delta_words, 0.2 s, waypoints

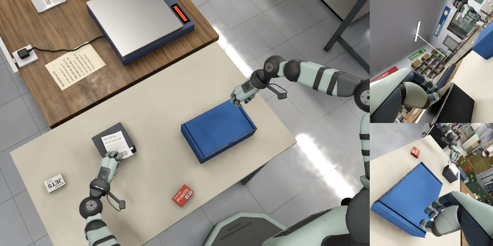R 236 1067 512, 10 99 4, -94 11 -34, 13, tips 13 27 104, 18 52 105, 3 53 105, -10 54 102. L -202 1108 314, 18 74 65, -19 67 -71, 0, tips 13 -35 104, 19 -43 105, 3 -43 104, -10 -42 102. Base. Camera 1210, 2 93 37, 100 -3 0

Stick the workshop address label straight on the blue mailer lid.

R right 1 tipaway 0 open 1t500500500i500500500m500500500r500500500 L up 70 away 10 tipnear 1t500491497i499508497m501502499r499501499 B500500500
